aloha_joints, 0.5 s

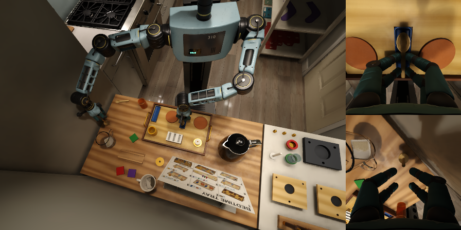R joints 80 90 -100 69 -82 71 -52, 357 -646 125, 0 1 -100, -86 -50 0, 24, tips 19 -20 131, 19 20 131, -19 20 131, -19 -19 131. L joints 73 -7 -107 79 -104 72 -15, 354 -114 50, 0 0 -100, -26 -97 0, 5, tips 19 10 130, 19 -11 130, -19 -11 131, -19 10 131. Torso joints 766. Base. Camera 760 -102 1035, -39 -8 -92, 0 100 -9
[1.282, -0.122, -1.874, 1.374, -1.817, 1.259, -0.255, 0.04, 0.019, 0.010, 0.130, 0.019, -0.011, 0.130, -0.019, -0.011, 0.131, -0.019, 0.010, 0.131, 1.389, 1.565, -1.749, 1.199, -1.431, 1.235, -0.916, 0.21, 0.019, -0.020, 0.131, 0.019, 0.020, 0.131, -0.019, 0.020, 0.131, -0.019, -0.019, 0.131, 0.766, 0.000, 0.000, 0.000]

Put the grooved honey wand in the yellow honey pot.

[1.262, -0.125, -1.890, 1.348, -1.827, 1.240, -0.275, 0.00, 0.019, 0.005, 0.128, 0.019, -0.002, 0.127, -0.019, 0.000, 0.127, -0.019, 0.001, 0.126, 1.346, 1.530, -1.777, 1.165, -1.407, 1.171, -0.913, 0.14, 0.019, -0.015, 0.130, 0.019, 0.013, 0.130, -0.019, 0.014, 0.130, -0.019, -0.013, 0.130, 0.766, 0.000, 0.000, 0.000]
